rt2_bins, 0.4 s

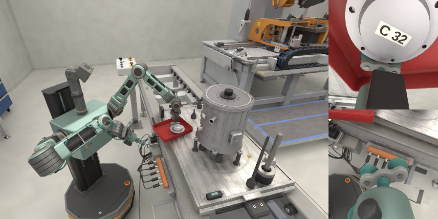R 469 43 145, 31 59 -74, 95 -22 22, 40. L 484 434 22, -1 0 -100, -79 -62 1, 0. Camera 994 -561 830, -45 73 -51, 86 52 -1

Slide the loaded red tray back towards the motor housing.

0 128 128 128 128 128 128 0 167 154 130 130 127 93 255
